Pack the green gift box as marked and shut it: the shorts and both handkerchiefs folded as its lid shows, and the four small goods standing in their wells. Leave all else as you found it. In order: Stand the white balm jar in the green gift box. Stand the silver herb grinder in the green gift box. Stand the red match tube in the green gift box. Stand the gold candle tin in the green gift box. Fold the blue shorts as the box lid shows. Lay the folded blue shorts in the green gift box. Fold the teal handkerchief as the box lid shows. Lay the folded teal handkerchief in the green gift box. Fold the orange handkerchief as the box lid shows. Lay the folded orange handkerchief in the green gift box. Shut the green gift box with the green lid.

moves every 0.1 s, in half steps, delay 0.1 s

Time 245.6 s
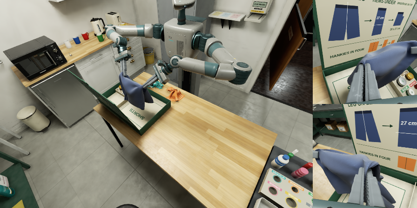C547 R425659468504558419412540524005e385625599 L464659434419558494465459584003e599629412

hold
hold
hold
hold
hold
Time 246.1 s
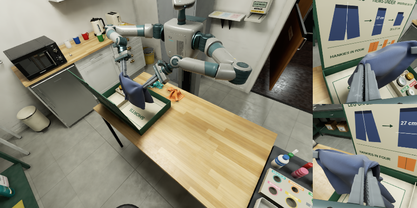C547 R425659468504558419412540524005e385625599 L464659434419558494465459584003e599629412

hold
hold
hold
hold
hold
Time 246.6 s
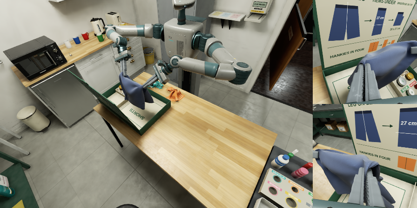C547 R425659468504558419412540524005e385625599 L464659434419558494465459584003e599629412

hold
hold
hold
hold
hold
